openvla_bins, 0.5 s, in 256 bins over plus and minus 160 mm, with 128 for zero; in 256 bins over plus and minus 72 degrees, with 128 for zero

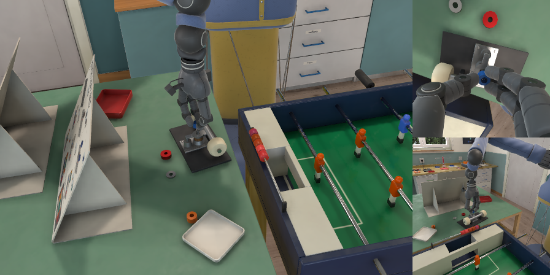R -25 -45 1193, 5 75 66, -52 -54 66, 8, tips 0 -14 175, 15 15 177, -15 17 178. Base. Camera 1576, -6 -77 -64

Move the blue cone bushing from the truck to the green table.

129 127 107 128 135 134 0 128 128 128 128 128 128 128 128 128 128 128 128
